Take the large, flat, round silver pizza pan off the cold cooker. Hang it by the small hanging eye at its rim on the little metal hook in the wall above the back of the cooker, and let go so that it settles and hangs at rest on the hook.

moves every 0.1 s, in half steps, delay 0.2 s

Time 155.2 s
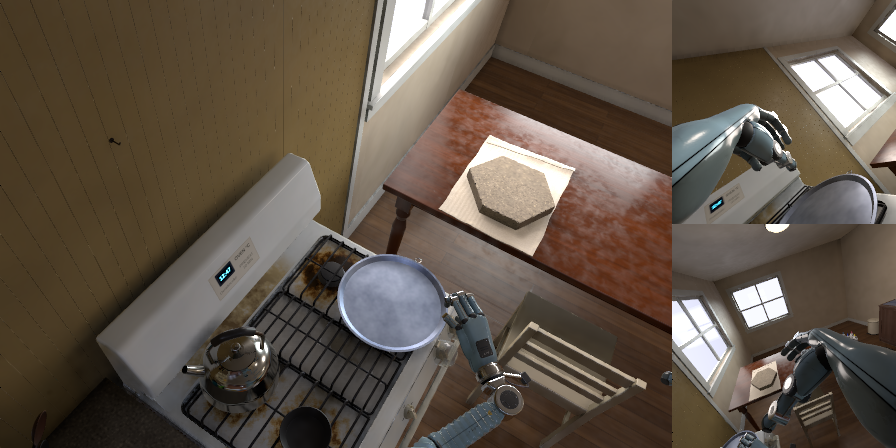C551 R640656325452555568582501557108t516523626i525655627m507655627r489656622l472656603e673684240 L604784410477570568523572434030t517431629i525384627m506384627r489383622l480428593e559781312

R500534500e499542512 L500536500l501504495e502542498
R500536500e499542514 L500536500t500498499l501504495e502544498
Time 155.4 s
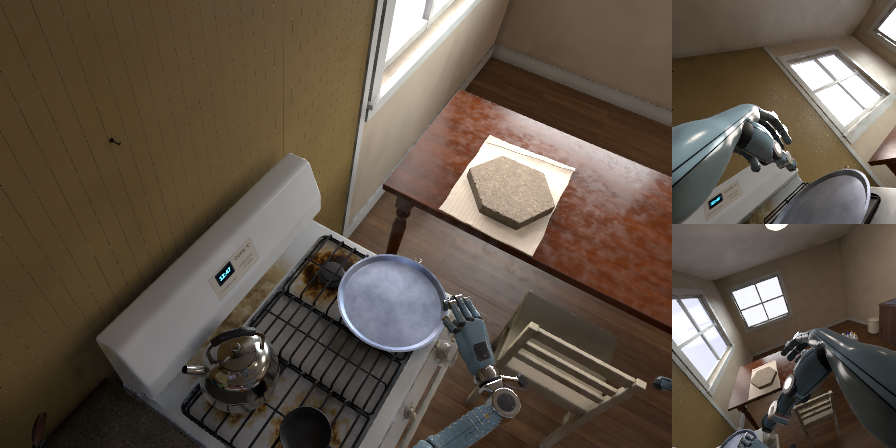C551 R640660325452555568582501557108t516523626i525655627m507655627r489656622l472656603e673689242 L604788410477570568523572434030t517430629i525384627m506384627r489383622l480431589e559785311

R498540500e501546515 L500540500l501504495e503544497
R498540500e501546515 L500540500l501504495e503544497
